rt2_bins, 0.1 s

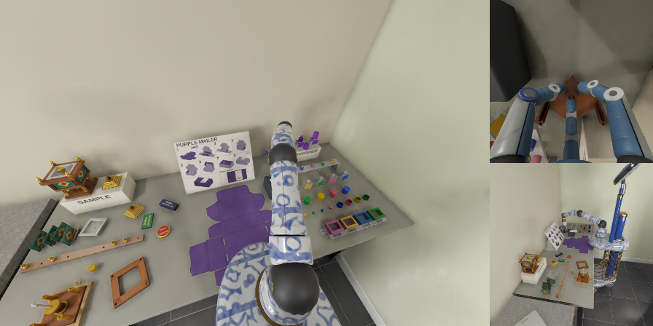R 641 -252 55, -1 1 -100, 87 -49 -1, 22, tips 0 -18 147, 17 10 146, -16 9 147. Base. Camera 19 129 759, 68 -19 -70, -27 -96 0

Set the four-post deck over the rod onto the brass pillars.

0 128 128 127 128 128 128 231 128 130 128 127 127 127 129 127 128 128 128 128
